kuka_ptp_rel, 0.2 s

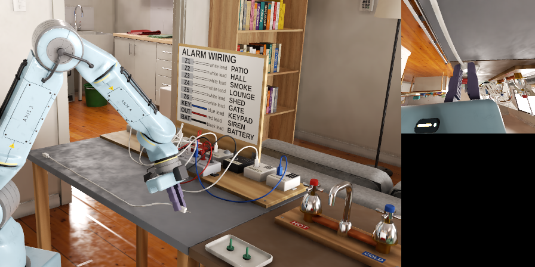R joints 72 20 23 122 -66 45 86, 269 -403 843, -16 -42 -89, 96 -28 -5, 11. Torso joints 356. Base. Camera -759 -726 1344, 93 25 -28, 27 -96 4

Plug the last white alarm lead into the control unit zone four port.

PTP_REL {A1 2.41, A2 -1.94, A3 5.43, A4 -2.05, A5 8.08, A6 1.59, A7 -18.36}
GRIP(0.0)
